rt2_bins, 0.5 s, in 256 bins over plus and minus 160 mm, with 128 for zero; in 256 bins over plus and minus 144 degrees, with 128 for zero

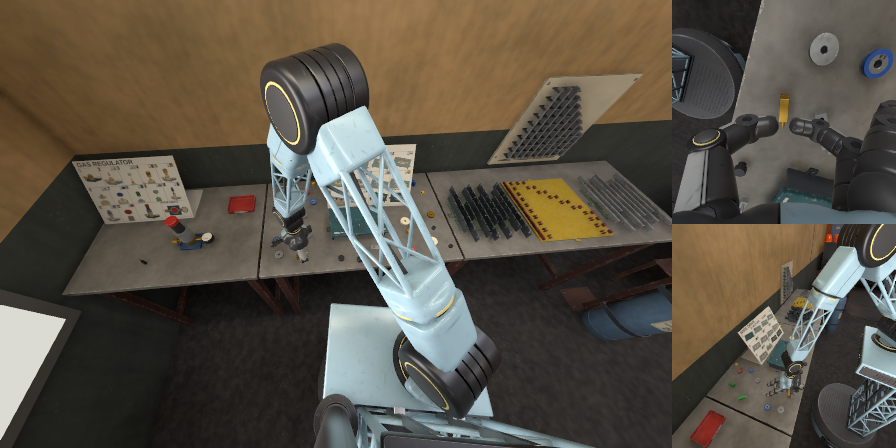R 450 394 903, 0 0 -100, 87 49 0, 13, tips 0 -19 158, 30 122 159, 0 17 160, -30 122 159. Base. Camera 11 208 1771, 56 4 -83, 7 -100 0

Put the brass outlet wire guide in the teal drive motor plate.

0 128 129 108 128 128 128 234 128 128 128 128 128 128 128 128 128 128 128 128 128 128 128
